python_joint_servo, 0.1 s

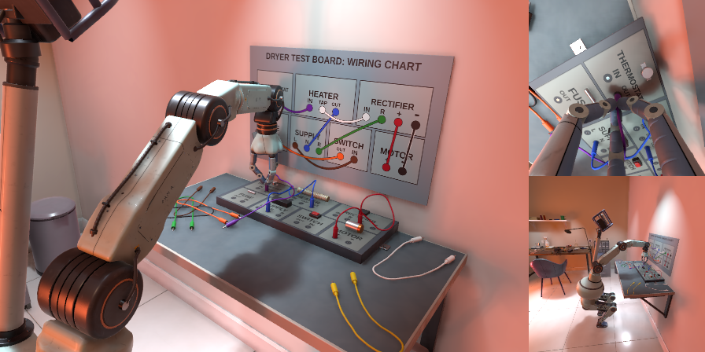R joints -17 33 51 -4 82 73, 613 164 67, 0 0 -100, 56 -83 0, 3, tips 0 -9 146, 9 4 146, -10 4 146. Torso joints 19. Base. Camera -222 -545 505, 71 61 -36, 66 -76 1
arm.servo_j([-0.290, 0.583, 0.889, -0.074, 1.432, 1.270])
arm.gripper.move(0.003)
arm.move_thumb(0.000, -0.009, 0.146)
arm.move_index(0.009, 0.004, 0.146)
arm.move_middle(-0.010, 0.004, 0.146)
torso.move(0.019)
base.move(0.000, 0.000, 0.000)

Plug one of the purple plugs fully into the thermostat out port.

arm.servo_j([-0.287, 0.593, 0.901, -0.070, 1.417, 1.269])
arm.gripper.move(0.000)
arm.move_thumb(0.000, -0.004, 0.144)
arm.move_index(0.002, 0.001, 0.143)
arm.move_middle(-0.002, 0.001, 0.143)
